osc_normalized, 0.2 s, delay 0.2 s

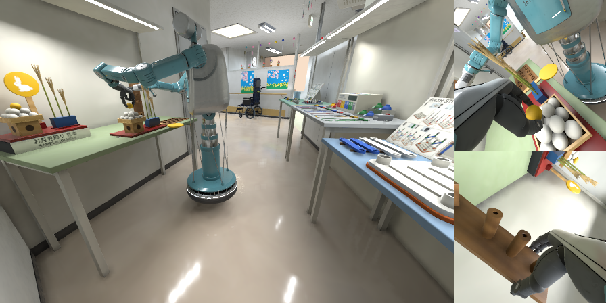R 609 -342 1023, 54 -83 -13, 84 54 0, 74, tips 16 2 125, 21 91 126, 4 92 126. L 522 114 934, -1 0 -100, 52 85 0, 19, tips 14 -24 124, 15 -70 125, 6 -45 63. Base. Camera 100 1336 1036, -17 -92 -37, -98 19 -1

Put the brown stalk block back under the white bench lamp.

[0.000, 0.000, 0.000, 0.000, 0.000, 0.000, -0.25, 0.000, 0.000, 0.000, 0.000, 0.000, 0.000, 0.000, 0.000, 0.000, 0.000, 0.000, 0.000, 0.000, 0.000, 0.000, 0.93, 0.000, 0.000, 0.000, 0.000, 0.000, 0.000, 0.000, 0.000, 0.000, 0.000, 0.000, 0.000]
